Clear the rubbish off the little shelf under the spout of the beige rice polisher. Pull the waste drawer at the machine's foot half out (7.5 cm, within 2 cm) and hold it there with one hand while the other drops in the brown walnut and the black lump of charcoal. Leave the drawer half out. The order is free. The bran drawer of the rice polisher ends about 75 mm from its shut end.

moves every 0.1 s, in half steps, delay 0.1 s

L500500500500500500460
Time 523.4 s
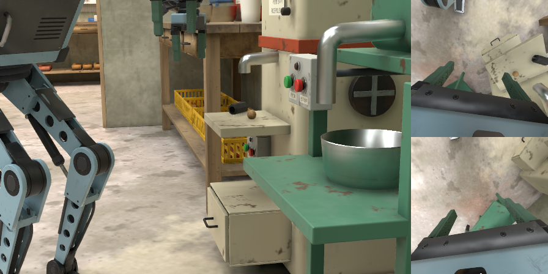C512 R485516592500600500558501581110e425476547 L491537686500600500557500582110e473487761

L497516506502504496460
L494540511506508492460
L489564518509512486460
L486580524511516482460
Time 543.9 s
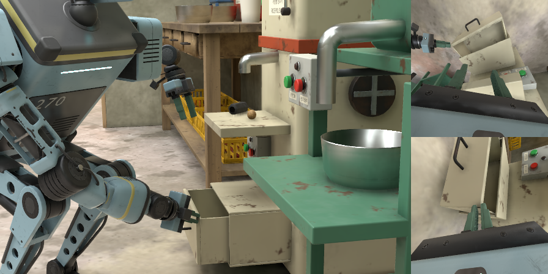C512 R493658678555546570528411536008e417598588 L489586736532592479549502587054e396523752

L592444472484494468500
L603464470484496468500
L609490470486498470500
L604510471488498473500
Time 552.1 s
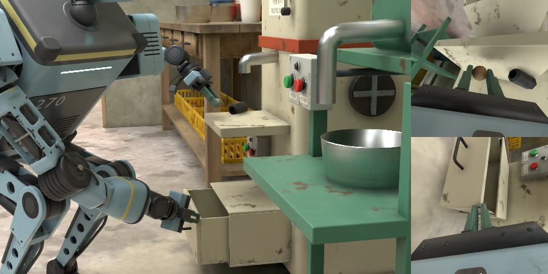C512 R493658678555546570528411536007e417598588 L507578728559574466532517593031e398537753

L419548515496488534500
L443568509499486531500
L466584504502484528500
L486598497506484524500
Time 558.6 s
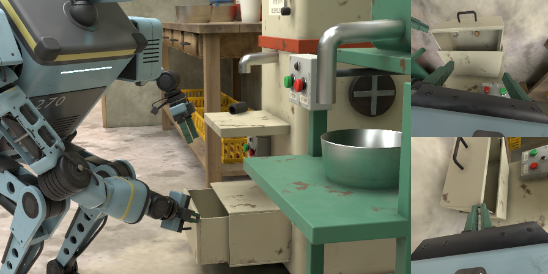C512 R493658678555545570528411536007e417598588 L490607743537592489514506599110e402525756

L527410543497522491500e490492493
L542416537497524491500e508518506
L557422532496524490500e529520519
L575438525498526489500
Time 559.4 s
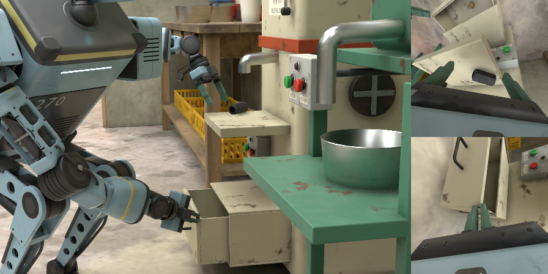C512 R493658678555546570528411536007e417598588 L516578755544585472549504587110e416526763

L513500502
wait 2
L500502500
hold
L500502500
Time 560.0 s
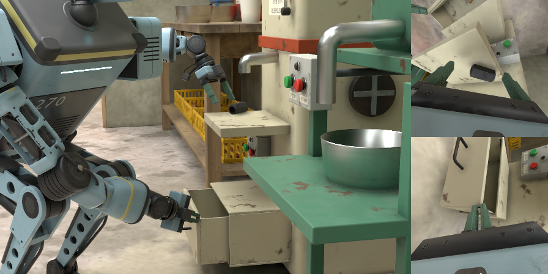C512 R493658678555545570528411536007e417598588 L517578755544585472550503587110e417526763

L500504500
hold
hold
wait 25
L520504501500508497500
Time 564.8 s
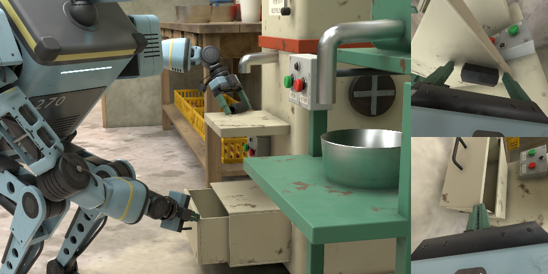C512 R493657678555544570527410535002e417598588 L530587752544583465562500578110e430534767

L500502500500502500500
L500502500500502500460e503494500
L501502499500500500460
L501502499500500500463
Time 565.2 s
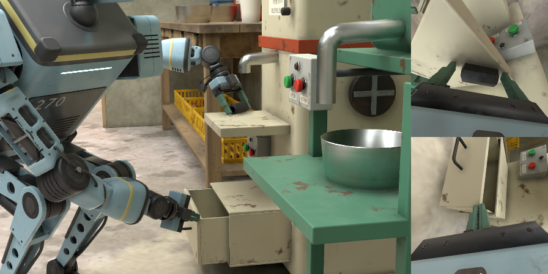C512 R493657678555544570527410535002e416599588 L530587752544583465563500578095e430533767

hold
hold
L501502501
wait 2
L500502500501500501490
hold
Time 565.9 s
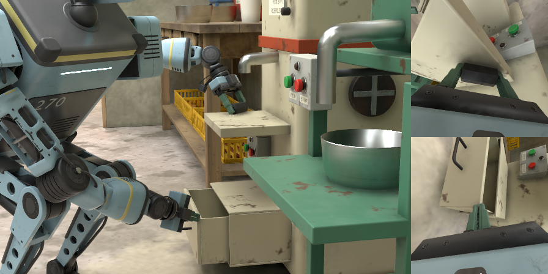C512 R493657678555544570527410535002e416599588 L530586752544583465563500578072e430533767

L500502500500500500500
hold
hold
L490480510501496501500
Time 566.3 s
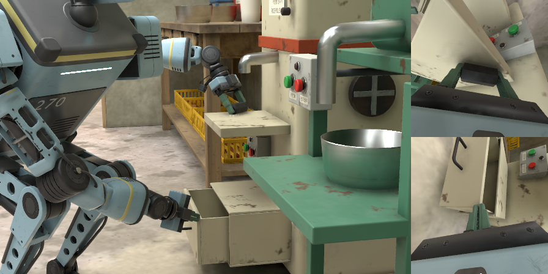C512 R493657678555544570527410535002e416599588 L530586752544583465563500578072e430533767

L474460516500492503500
L449456512501482504500
L429466503501474507500
L408480490503470509500e409458467
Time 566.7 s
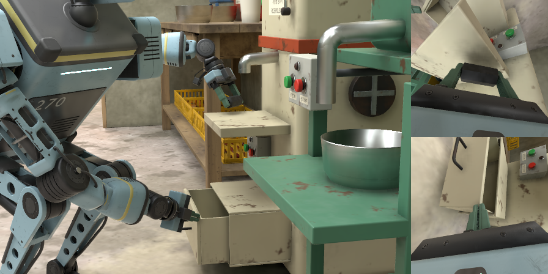C512 R493657678555544570527410535002e416599588 L524580754545584469557500582072e423529765

L397496481504470510500e398456455
L396514474502470511500e403462448
L403530470501468513500
L422550469501470513500e436490458
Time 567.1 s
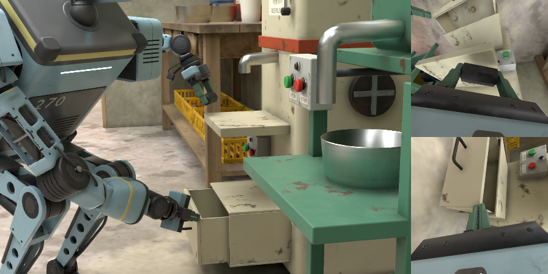C512 R493657678555544570527410535002e417598588 L503578750545588482536501593072e402520756

L442568470501474513500e456534473
L468590475501476513500e485558495
L490604477501478513500e516562515
L505608479501480513500e536562527
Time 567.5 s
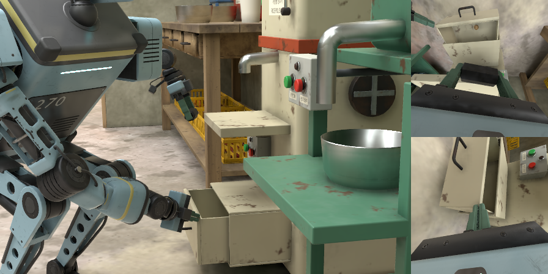C512 R493657678555544570527410535002e417598588 L489593744540591491515503599072e393526750

L512608483501482510500e544566524
L513608485503484509500e542578516
L515608486503484506500e538590503
L515608489501484504500
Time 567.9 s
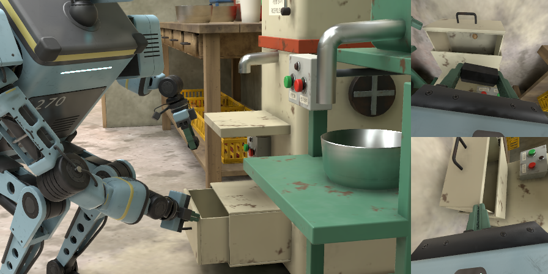C512 R493657678555544570527410535002e417598588 L491617740533594497501503600072e401541754

L515608489503486503500
L514608492503486503500
L514608492503486500500
L513606496503488500500
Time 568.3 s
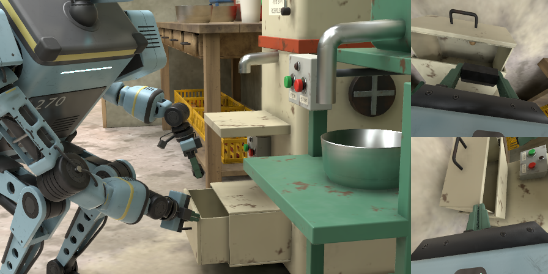C512 R493657678555545570527410535002e416598588 L495644737531595502488501599072e409566749

L510602499503492500500
L508588500
L507572502500498500500
L507554502
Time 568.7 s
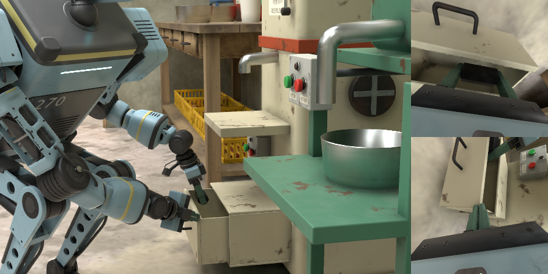C512 R493657678555544570527410535002e416598588 L497663737530595505483500599072e412576744

L504538502
L501520501
hold
hold
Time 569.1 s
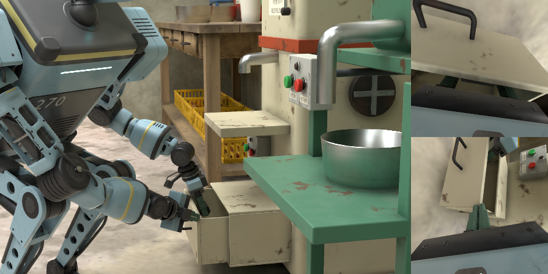C512 R493657678555544570527410535002e417598588 L498672737530595505483500599072e415580742

hold
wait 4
L500500500500500500522
hold
hold
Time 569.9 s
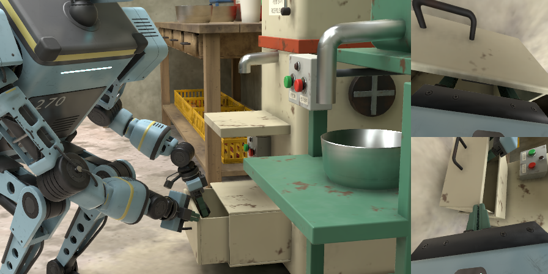C512 R493657678555544570527410535002e417598588 L498672737530595505483500599082e415580742

hold
hold
hold
R496516501496500504540 L496478498
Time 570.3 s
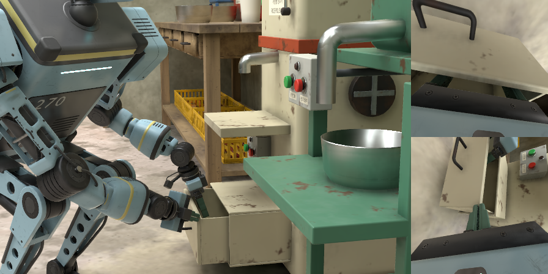C512 R493657678555544570527410535002e417598588 L498672737530595505483500599094e415580742

R496516501496500504540 L493450498
R499514501497498503540 L490424498
R501502504499498501540 L483406497
R501500501499500501536 L470398495
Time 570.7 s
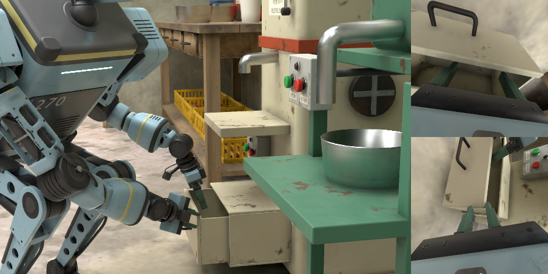C512 R492659678554546570528411536034e417598589 L496662737530595505483500599094e412575744

R497498497 L462400492
R488488484 L456406491
R473478465 L455414493
R458464446e426538435 L463434493e458448493
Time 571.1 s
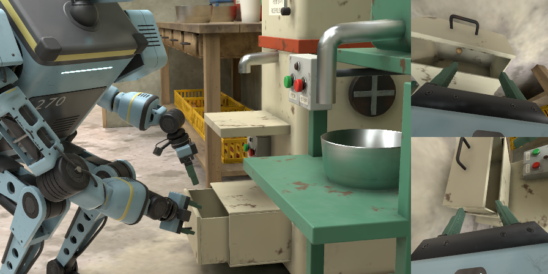C512 R491658676554547570529412537070e412601584 L487638735531595506483500599094e399557747

R450456434 L476456495
R457462442 L487478498
R476478468
hold
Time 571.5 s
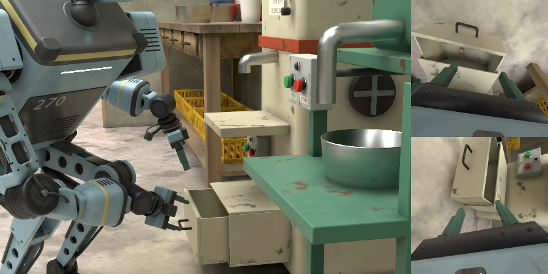C512 R481650664554547570529412537070e399606571 L483630734531595505483500599094e395552746

hold
hold
hold
hold
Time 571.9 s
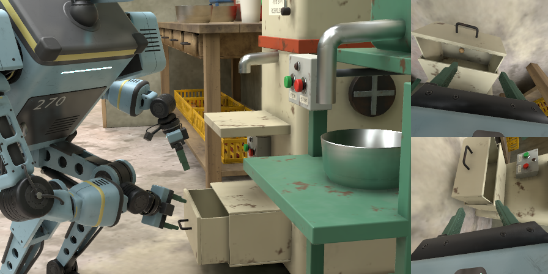C512 R481649663554547570529412537070e399606571 L483630734531595505483500599094e395552746

hold
hold
hold
hold
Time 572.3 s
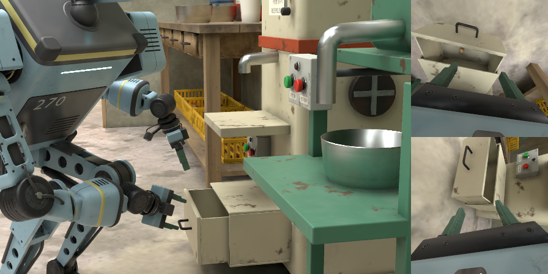C512 R481649663554547570529412537070e399606571 L483630734531595505483500599094e395552746

done
